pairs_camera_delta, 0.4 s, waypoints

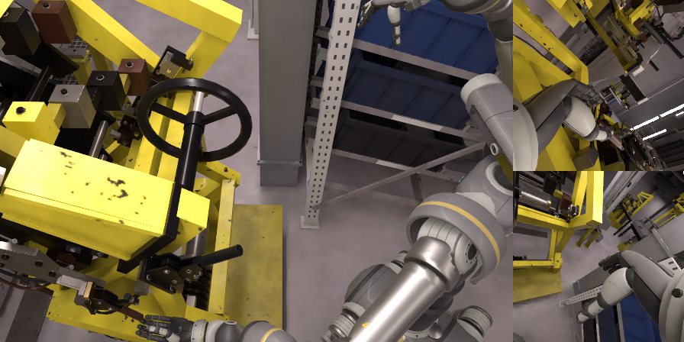R 276 -312 942, 1 61 79, -68 -58 46, 81, tips 13 -10 103, 18 89 104, 3 90 105, -11 90 102, -24 88 86. L -265 379 1000, -81 -38 -44, 57 -36 -74, 48, tips 12 -9 104, 17 -69 105, 3 -70 105, -11 -70 102, -23 -72 92. Camera 2166, -1 -61 -79

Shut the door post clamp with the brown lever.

R: position x=+0 y=+0 z=+0 | L: position x=-18 y=-31 z=-20 rotation rx=+0.0 ry=+0.1 rz=-0.1 grip=-1 thumb thumb_x=+0 thumb_y=+0 thumb_z=+0 index index_x=+0 index_y=+0 index_z=+0 middle middle_x=+0 middle_y=+0 middle_z=+0 ring ring_x=+0 ring_y=+0 ring_z=+0 little little_x=+0 little_y=+0 little_z=+0
